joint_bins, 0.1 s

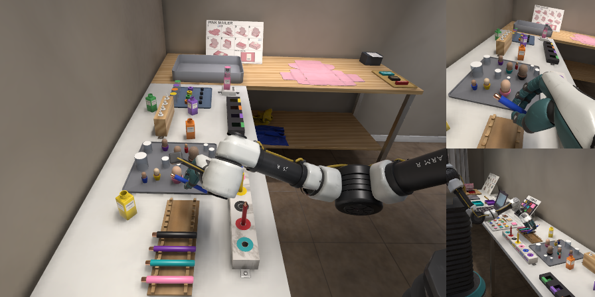R joints 23 27 91 157 88 -83, 552 -454 114, 47 -23 -85, -15 -97 18, 8, tips 15 35 124, 24 58 125, 7 58 125, -10 43 56, -22 42 51. Torso joints 375. Base. Camera 479 109 620, -3 -82 -57, -100 1 3

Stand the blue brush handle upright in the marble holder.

117 136 136 129 120 145 0 128 128 128 128 128 128 128 128 128 128 128 128 128 128 128 128 128 128 128
